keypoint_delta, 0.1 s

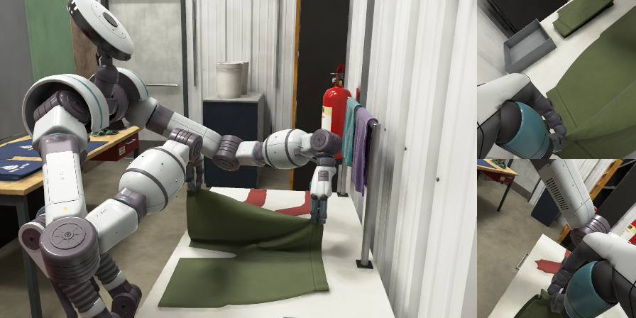R -152 467 1373, 4 97 24, 13 -25 96, 0, tips 21 54 150, 30 69 154, 6 69 152. L 264 556 1325, 1 99 13, 13 -13 98, 0, tips 22 -55 151, 32 -70 155, 6 -67 153. Base. Camera 1502, 0 26 97, 100 0 0

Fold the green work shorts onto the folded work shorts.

R495500455501498506501497505t504524489i499481492m500494497 L497498473502500505502500505t503475488i497523490m501507497 B500500500
